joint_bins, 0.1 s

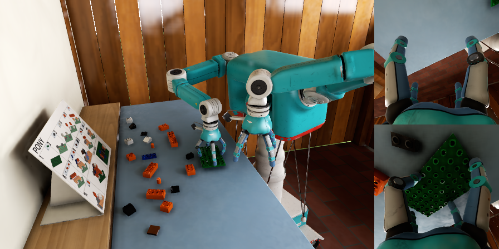R joints 90 19 -82 99 83 -82 -61, 366 25 27, 1 0 -100, -93 35 -1, 78, tips 0 -46 123, 78 0 121, 0 45 123, -84 0 118. L joints 134 87 -122 118 -65 76 -46, 399 341 211, 0 0 -100, 0 -100 0, 126, tips 0 73 123, 73 0 123, 0 -73 123, -73 0 123. Torso joints 303. Base. Camera 886 891 651, -39 -81 -43, -89 45 -5

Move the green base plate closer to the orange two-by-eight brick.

129 134 130 135 130 127 120 127 128 127 129 128 128 128 128 128 128 132 128 130 128 128 128 128 128 128 128 255 128 128 128 128 128 128 128 128 128 128 128 128 128 128 128 128
